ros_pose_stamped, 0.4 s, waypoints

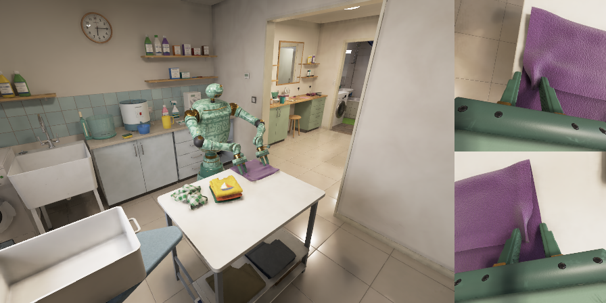R 608 -94 822, 55 -4 -83, -5 -100 1, 32. L 621 154 822, 55 -4 -83, -5 -100 1, 32. Base. Camera 1679 -1094 1637, -72 56 -40, 62 78 -2
right_pose: {position: {x: 0.6076, y: -0.0938, z: 0.8224}, orientation: {x: 0.957, y: -0.025, z: 0.288, w: 0.013}}
right_gripper: {position: 0.0324}
left_pose: {position: {x: 0.6207, y: 0.1538, z: 0.8224}, orientation: {x: 0.957, y: -0.025, z: 0.288, w: 0.013}}
left_gripper: {position: 0.0317}
base: {forward: 0.0000, left: 0.0000, turn_left: 0.000}

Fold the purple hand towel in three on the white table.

right_pose: {position: {x: 0.6043, y: -0.0981, z: 0.8385}, orientation: {x: 0.962, y: -0.024, z: 0.271, w: 0.013}}
right_gripper: {position: 0.0405}
left_pose: {position: {x: 0.6181, y: 0.1584, z: 0.8393}, orientation: {x: 0.962, y: -0.025, z: 0.271, w: 0.014}}
left_gripper: {position: 0.0397}
base: {forward: -0.0001, left: 0.0000, turn_left: 0.000}
